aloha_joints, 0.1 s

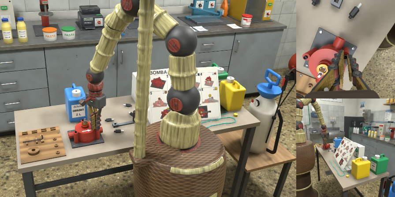R joints -38 9 43 104 0 24 96, 385 274 85, 0 0 -100, -85 -53 0, 7. Torso joints 295. Base. Camera -930 528 1012, 81 -32 -50, -33 -94 6
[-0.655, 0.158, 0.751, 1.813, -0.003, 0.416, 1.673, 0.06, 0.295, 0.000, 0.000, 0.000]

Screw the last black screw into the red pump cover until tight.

[-0.653, 0.164, 0.751, 1.805, 0.000, 0.421, 2.218, 0.00, 0.295, 0.000, 0.000, 0.000]
